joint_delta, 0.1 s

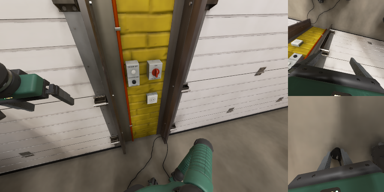R joints 65 104 6 99 15 -23 -78, 180 -371 29, 0 0 -100, 4 100 0, 37. L joints 3 -1 13 66 3 85 -4, 479 109 942, 48 -13 -87, 26 97 0, 110. Torso joints 197. Base. Head -29 40. Camera 106 -42 1194, 67 -36 -65, -48 -88 0

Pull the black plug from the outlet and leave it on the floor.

R491479512520530497481463 L500500500500501500499500 B500500500
